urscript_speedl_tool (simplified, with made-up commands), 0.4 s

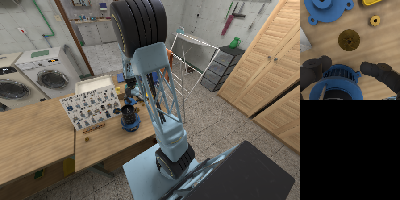R -142 681 616, 1 100 5, 100 -1 4, 47, tips 0 -44 170, 30 120 161, 0 27 160, -30 121 160. Base. Camera 1632, 0 73 68, 100 0 0

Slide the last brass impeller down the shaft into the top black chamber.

speedl(in_tool([0.000, 0.000, 0.200, 0.00, 0.00, 0.00]), a=5)
rq_move(202)
set_thumb([0.000, 0.029, -0.015])
set_index([0.000, 0.000, 0.000])
set_middle([0.000, 0.000, 0.000])
set_ring([0.000, 0.000, 0.000])
set_base([0.000, 0.000, 0.000])
